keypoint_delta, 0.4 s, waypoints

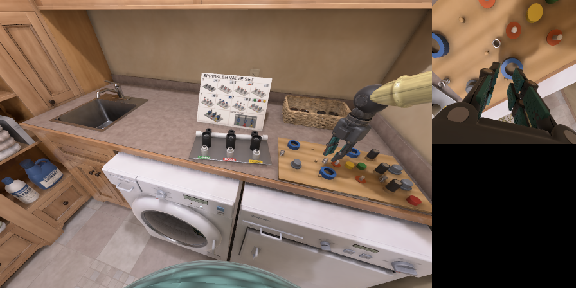R 476 439 461, -1 100 0, 39 1 -92, 25. Base. Camera 558, 0 65 76, 100 0 0

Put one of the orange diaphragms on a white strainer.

R642543453516500501491499494 B500500500
